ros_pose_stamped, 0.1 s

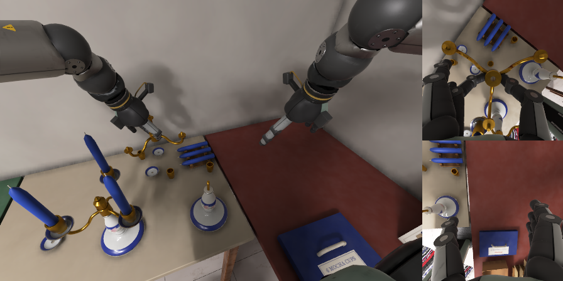R 433 -360 310, 33 -10 -94, 6 -99 13, 126, tips 0 -75 145, 23 74 147, 0 74 147, -23 74 147. L 617 -9 259, 21 -33 -92, -84 -54 0, 23, tips 0 22 144, 23 -79 145, 0 -19 146, -23 -78 145. Base. Camera 134 -31 620, 71 -25 -66, -34 -94 0
right_pose: {position: {x: 0.4326, y: -0.3599, z: 0.3101}, orientation: {x: 0.984, y: 0.038, z: 0.164, w: 0.058}}
right_gripper: {position: 0.1261}
right_thumb: {thumb_x: 0.0000, thumb_y: -0.0753, thumb_z: 0.1451}
right_index: {index_x: 0.0230, index_y: 0.0736, index_z: 0.1467}
right_middle: {middle_x: 0.0000, middle_y: 0.0736, middle_z: 0.1467}
right_ring: {ring_x: -0.0230, ring_y: 0.0736, ring_z: 0.1467}
left_pose: {position: {x: 0.6166, y: -0.0086, z: 0.2591}, orientation: {x: 0.860, y: -0.470, z: 0.176, w: 0.097}}
left_gripper: {position: 0.0227}
left_thumb: {thumb_x: 0.0000, thumb_y: 0.0217, thumb_z: 0.1442}
left_index: {index_x: 0.0230, index_y: -0.0788, index_z: 0.1450}
left_middle: {middle_x: 0.0000, middle_y: -0.0187, middle_z: 0.1463}
left_ring: {ring_x: -0.0230, ring_y: -0.0780, ring_z: 0.1450}
base: {forward: 0.0000, left: 0.0000, turn_left: 0.000}

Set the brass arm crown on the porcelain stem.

right_pose: {position: {x: 0.4324, y: -0.3596, z: 0.3102}, orientation: {x: 0.984, y: 0.039, z: 0.165, w: 0.058}}
left_pose: {position: {x: 0.5738, y: -0.0391, z: 0.2648}, orientation: {x: 0.855, y: -0.477, z: 0.178, w: 0.101}}
left_gripper: {position: 0.0083}
left_thumb: {thumb_x: 0.0000, thumb_y: 0.0057, thumb_z: 0.1379}
left_index: {index_x: 0.0230, index_y: -0.0789, index_z: 0.1446}
left_middle: {middle_x: 0.0000, middle_y: 0.0074, middle_z: 0.1343}
left_ring: {ring_x: -0.0230, ring_y: -0.0784, ring_z: 0.1450}
base: {forward: 0.0001, left: 0.0000, turn_left: 0.000}
